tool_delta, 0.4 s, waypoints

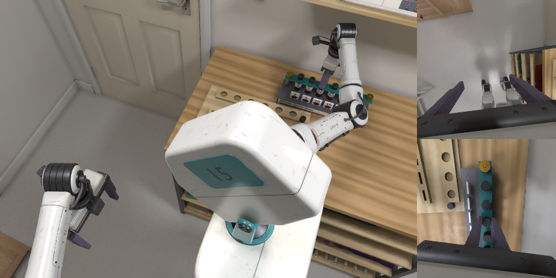R 460 1062 894, 1 100 0, 52 -1 85, 23. L -283 866 273, 0 100 0, 38 0 93, 128. Base. Camera 1172, 0 86 51, 100 0 0

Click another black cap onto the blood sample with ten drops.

R500500492501500500477 L500502500500500500500 B500500500
